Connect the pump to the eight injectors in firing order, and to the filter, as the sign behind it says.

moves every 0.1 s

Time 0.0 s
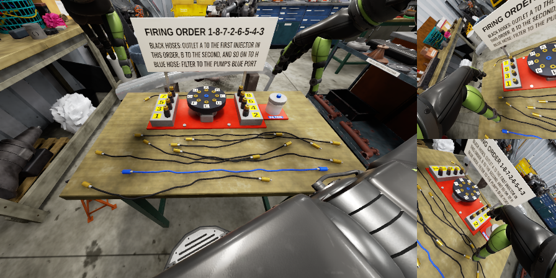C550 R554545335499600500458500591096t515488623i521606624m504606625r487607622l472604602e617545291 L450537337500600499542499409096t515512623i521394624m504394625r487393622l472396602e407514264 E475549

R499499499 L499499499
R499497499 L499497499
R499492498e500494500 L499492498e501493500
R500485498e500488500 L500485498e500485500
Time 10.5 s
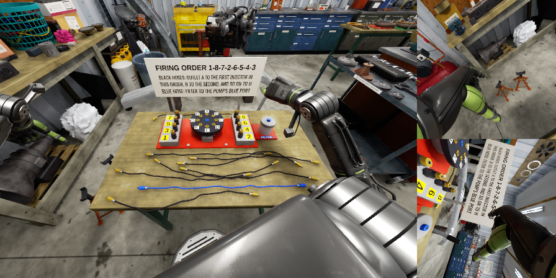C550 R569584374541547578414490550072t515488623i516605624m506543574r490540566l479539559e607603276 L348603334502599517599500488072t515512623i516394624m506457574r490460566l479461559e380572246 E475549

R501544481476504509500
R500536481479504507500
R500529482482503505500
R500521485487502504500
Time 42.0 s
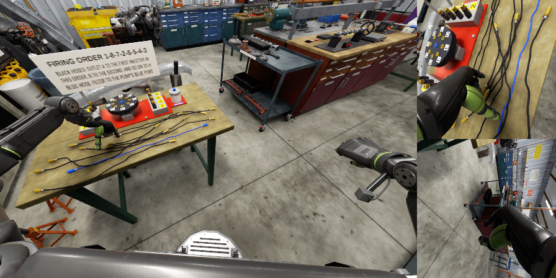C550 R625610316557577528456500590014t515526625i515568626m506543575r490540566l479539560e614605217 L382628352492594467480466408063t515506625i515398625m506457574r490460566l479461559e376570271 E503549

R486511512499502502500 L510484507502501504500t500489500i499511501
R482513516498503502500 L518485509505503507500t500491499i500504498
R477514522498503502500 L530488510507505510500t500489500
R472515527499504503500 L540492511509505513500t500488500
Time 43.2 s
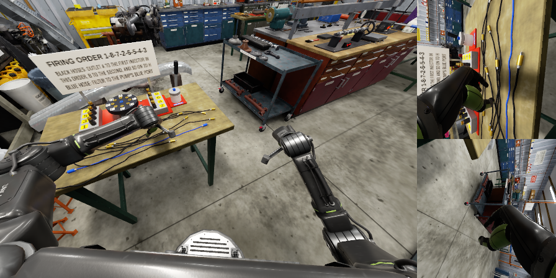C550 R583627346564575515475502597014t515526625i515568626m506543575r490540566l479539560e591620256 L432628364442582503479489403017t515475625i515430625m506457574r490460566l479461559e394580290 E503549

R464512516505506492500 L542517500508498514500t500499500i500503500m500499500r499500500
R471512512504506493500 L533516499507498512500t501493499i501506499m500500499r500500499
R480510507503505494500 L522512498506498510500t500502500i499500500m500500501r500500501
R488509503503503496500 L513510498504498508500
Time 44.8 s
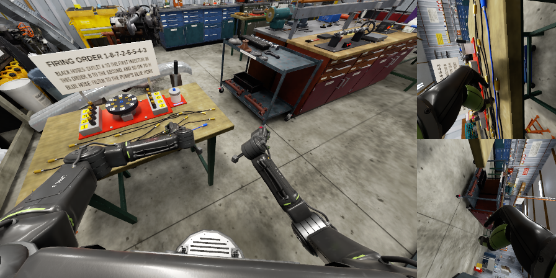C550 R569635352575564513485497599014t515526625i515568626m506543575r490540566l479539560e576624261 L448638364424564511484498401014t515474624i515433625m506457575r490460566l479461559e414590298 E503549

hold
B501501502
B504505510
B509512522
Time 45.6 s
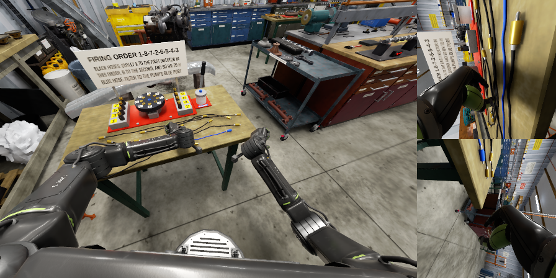C550 R568635352575564513485497599014t515526625i515568626m506543575r490540566l479539560e578624258 L447638364424564510485498401014t515474624i515433625m506457575r490460566l479461559e417590299 E503549

B528539572
B529541575
B529542576
B529541574
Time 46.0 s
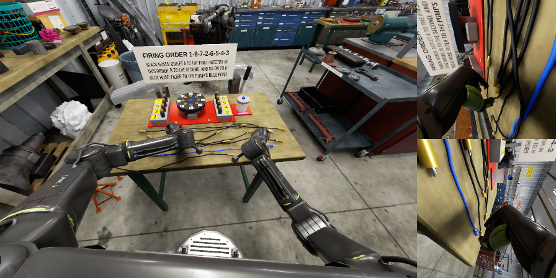C550 R568635352575564513485497599014t515526625i515568626m506543575r490540566l479539560e579624257 L447638363424564511485498401014t515474624i515433625m506457575r490460566l479461559e418590299 E503549

B528539570
B526535564
B522530556
B518525546
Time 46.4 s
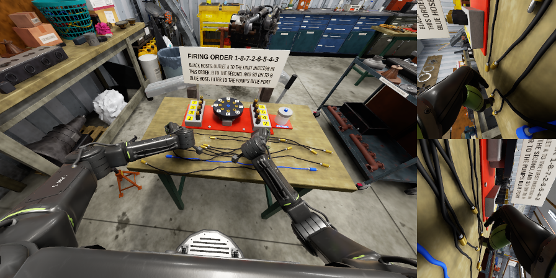C550 R569635351576564513485497599014t515526625i515568626m506543575r490540566l479539560e579624258 L448638363424564511485498401014t515474624i515433625m506457575r490460566l479461559e417590298 E503549

B514518534
B509511521
B503505509
hold
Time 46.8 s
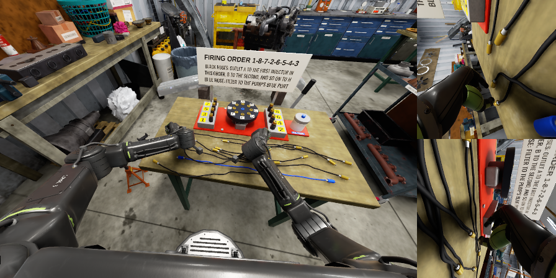C550 R569635351576564513485497599014t515526625i515568626m506543575r490540566l479539560e577624260 L448638363424564511485498401014t515474624i515433625m506457575r490460566l479461559e415590298 E503549

hold
hold
hold
hold
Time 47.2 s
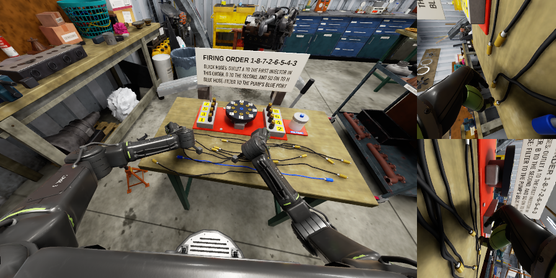C550 R569635352575564513485497599014t515526625i515568626m506543575r490540566l479539560e576624261 L447638364424564511485498401014t515474624i515433625m506457575r490460566l479461559e414590299 E503549

hold
hold
hold
hold
R502505496500495500500
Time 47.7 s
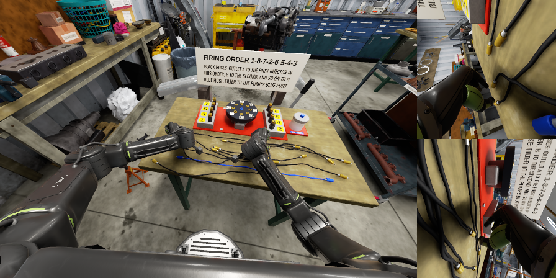C550 R569635352575564513485497599014t515526625i515568626m506543575r490540566l479539560e576624261 L447637364424564511485498401014t515474624i515433625m506457575r490460566l479461559e414590299 E503549

R503510493499490499500
R505512491499488499500
R505510492500488500500
R504507495500492500500
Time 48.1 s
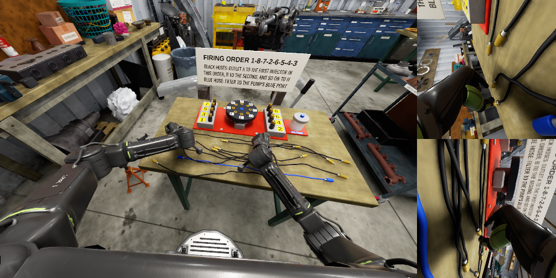C550 R570639350573564525469498595014t515526625i515568626m506543575r490540566l479539560e584624254 L447638364424564511485498401014t515474624i515433625m506457575r490460566l479461559e414590299 E503549

R502505497
R501503496
R501501493
R503498489
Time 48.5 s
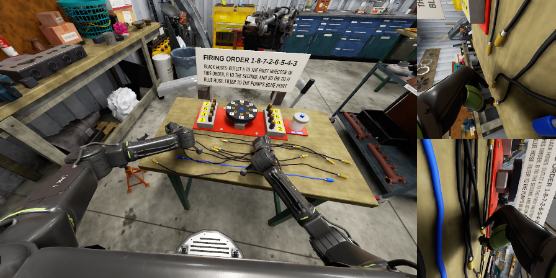C550 R571641348572564526467498594014t515526625i515568626m506543575r490540566l479539560e586624251 L447638364424564511485498401014t515474624i515433625m506457575r490460566l479461559e414590298 E503549

R504498487
R505499487
R504499489
R502499493
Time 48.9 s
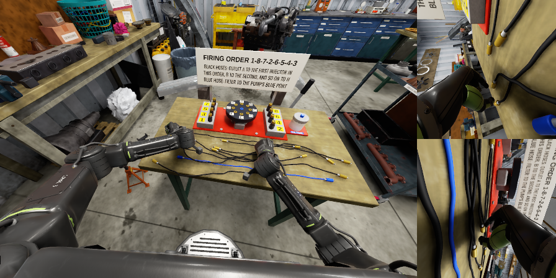C550 R573641343572564527467498594014t515526625i515568626m506543575r490540566l479539560e588624247 L447637364424564511485498401014t515474624i515433625m506457575r490460566l479461559e414590299 E503549

hold
R500499499
hold
hold
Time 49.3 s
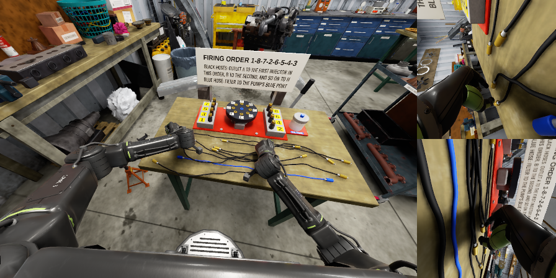C550 R573641343572564526467498594014t515526625i515568626m506543575r490540566l479539560e589624247 L447638364424564511485498401014t515474624i515433625m506457575r490460566l479461559e414590299 E503549

R500498501500502500500 L502500502500501500500
R501496504500504500500 L503502506501502500500
R501496505500505500500 L502503506501502500500
R501498504500505500500 L502503504501502500500
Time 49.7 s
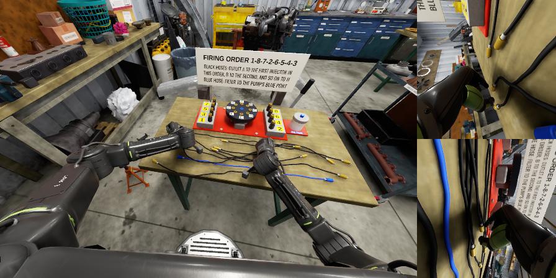C550 R573640344573564523471498596014t515526625i515568626m506543575r490540566l479539560e586624249 L448638366424564512483499401014t515474624i515433625m506457575r490460566l479461559e415591299 E503549

R500499502500504500500 L501502502501502500500
R500500501500504500500 L501502501501502500500
R500501501500503500500 L501504501501502500500
R500503501500502500500 L501505501
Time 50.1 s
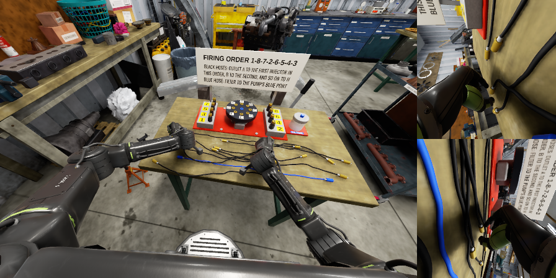C550 R574641345575564518477499597014t515526625i515568626m506543575r490540566l479539560e584625251 L449640367424563516480500402014t515474624i515433625m506457575r490460566l479461559e415591299 E503549

R500504500 L500505500
R500504499 L500504500
R500504499 L500503499
R500503499 L500502499
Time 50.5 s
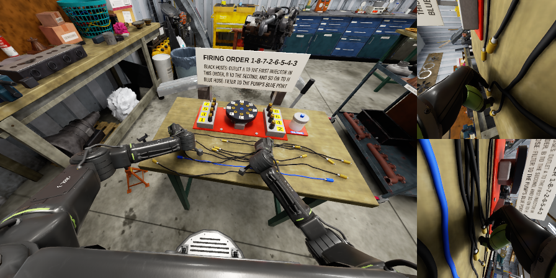C550 R574643345575564518478499598014t514526625i515568626m506543575r490540566l479539560e583625251 L449643368424563516479500402014t515474624i515433625m506457575r490460566l479461559e416592298 E503549

hold
L499501499
Rt502506500i500494500 Lt501496500i500504500
hold
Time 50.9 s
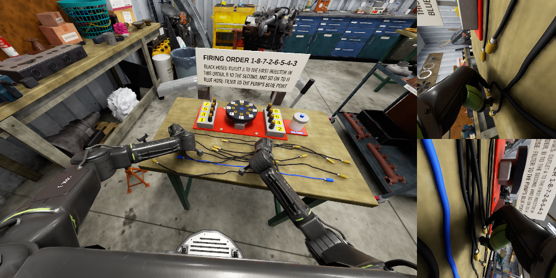C550 R573643345575564518478499598014t513527625i515567626m506543575r490540566l479539560e583625251 L449643368424563516479500402014t514474624i515433625m506457575r490460566l479461559e416592299 E503549

Ri501493500 Lt501495500
Rt502506500i501493500 Lt501496500i500505500
Rt502505500i501492500 Lt501496500
Rt501505500i501491499 Lt501496500i501506500
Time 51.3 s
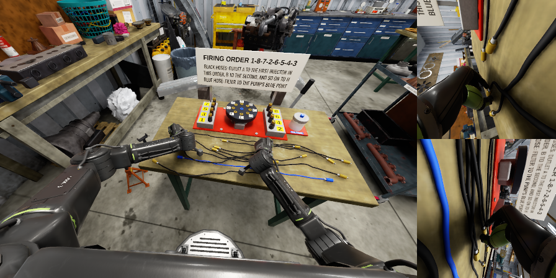C550 R573643346575564518478498598004t514533625i515561627m506543574r490540566l479539560e583625251 L449643368424563516479500402008t514469624i515435626m506457575r490460566l479461559e416592299 E503549

Rt501506500i501490499 Lt501496500i501507499
Rt501504499i501492498 Lt501496500i501508499
Rt502509497i502488496m500500498r500500498l500500498 Lt501496500i501508499
Rt503514495i503484494m500500497r500500497l501500497 Lt501496500
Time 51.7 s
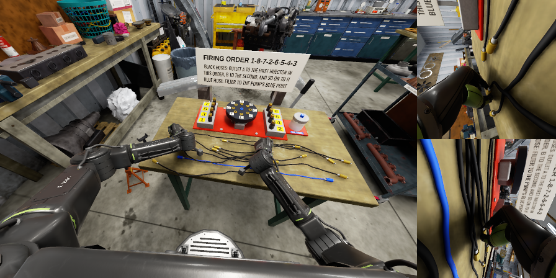C550 R573643346575564518478498598002t513533625i516557627m506543574r490540566l479539559e583625251 L449643368424563516479501402003t514466625i515439626m506457575r490460566l479461559e416592299 E503549

Rt503517494i502487494m500500497 Lt501497499i501505498m500500499r500500499
Rt503516495i502489495m500500497r500500497l501501497 Lt502492497i502510496m500500498r500500498l500500499
Rm500500497r500500497 Lt502488496i503514495m500500497r500500497l501500497
Ri503486494m500500497l500500498 Lt502488496m500500497r500500497
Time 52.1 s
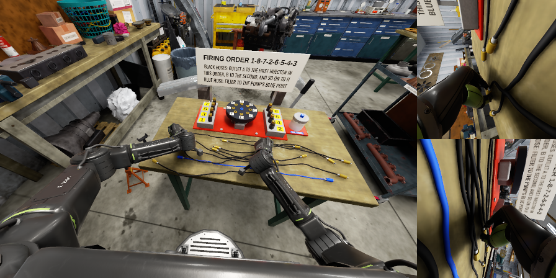C550 R574643346575564518478498598001t514534624i516558626m506543571r490540563l479540556e583625251 L449643368424563516479501402002t515465624i516440625m506457573r490460565l479461559e416592299 E503549

Rm500500497r500500497l500500498 Lm500500497r500500497l501499497
Lm500500497r500500497l501499497
Ri502485495m500500497r500500497l500501498 Lm500500497r500500497
Lm500500497r500500497l500500498
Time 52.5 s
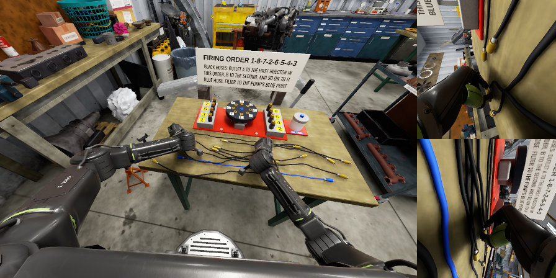C550 R574643346575564518478498598001t514534624i516558626m506544567r491540559l479540553e583625251 L449642368424563516479501402001t515464624i516440626m507456569r490460561l479460555e416592299 E503549

Rm500500497r499501498l500501498
Rt503517494i503482493 Lt501486495i502517494m500500497r500499497l500500498
R501500499t505526489i505474488m500501498r499502499l500501499 L500501498t503477490i504525489m500500497l500499498
R501498499t505530487i506470485 L500498498t503473488i505529486m500500497
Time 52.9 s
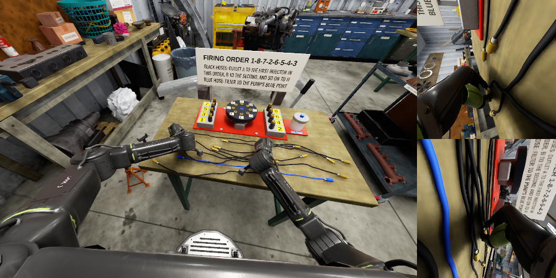C550 R574643346575564518478498598001t514535624i516558626m506544564r490541557l478541552e583625251 L449643368424563516479501402000t515463624i516440626m507456566r491459558l479460552e416592299 E503549

R501491499i506469485m500501499 L500492498500500499500r499499499
R501484499501501501500t504527489i505472487m500500499r500501499 L499487499500500498500i505529486m500499498l500499499
R502482500503504503500t504519493i503481492m500500498l500500499 L498485500500499495500t503481493i503522491r499499499
R503483500505507505500t503515495i502485495r500501499 L498485500500498492500t502489496i501514495m500499498r500499499
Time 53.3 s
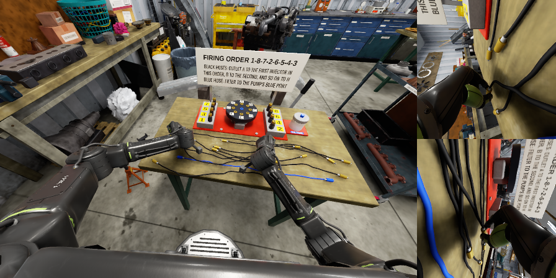C550 R574638345574565517481497598001t514535624i516557626m506545563r490542556l478542551e583625252 L449639368427566516480501402000t514463624i516441625m507455563r490459557l478459551e414591298 E503549

R504484501506510506500t504515495m500500499r500501499 L497486500500497491500
R504485502506513507500 L497486500499496490500r500498499
R505486503506516507500i503484494 L497487501499494490500
R505486503506517507500 L497488501499493490500
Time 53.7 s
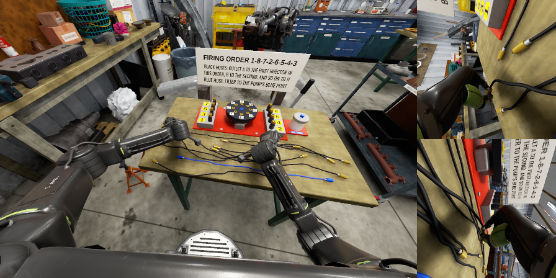C550 R576632346570571509500487599002t515535624i516558627m506545562r490543556l478542551e577626256 L448634368436576511486503401001t515464624i516441625m507455562r490457556l478458551e411589298 E503549

R505487503505517506500e485497518 L497489501498492490500e498494502
R504488503504517506500 L498489500498491490500
R505487504505517506500 L498488500497490490500
R505487505505517506500 L498489501496489490500
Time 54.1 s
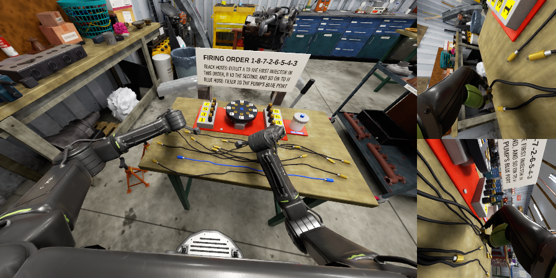C550 R578628348563577498527481594002t515535624i516558626m506545562r490543556l478542551e570624263 L447630368448585500500500400001t515464624i516441625m507455562r490457556l478458551e410587298 E503549

R506487505504516507500 L498488502495489489500
R506487506505515507500 L498488501494489488500
R507486507506513507500 L497487501494490486500
R508485507507510508500 L496487501495492484500
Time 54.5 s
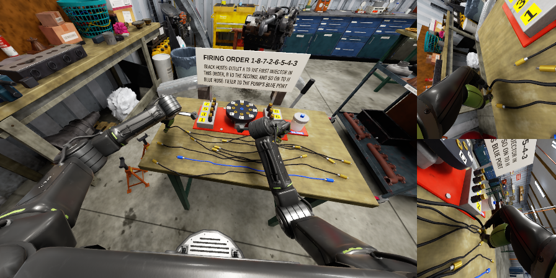C550 R580623350554584490549478584002t515535624i516558626m506545562r490543556l478542551e565621271 L447625368466593485516490402001t515464624i516441625m507455562r490457556l478458551e411586299 E503549

R509485508509505509500 L496486501496495483500
R509486509510503510500 L497486501496497482500
R507485510510502511500 L501487501497497482500
R503486512509502512500 L504488501497498482500
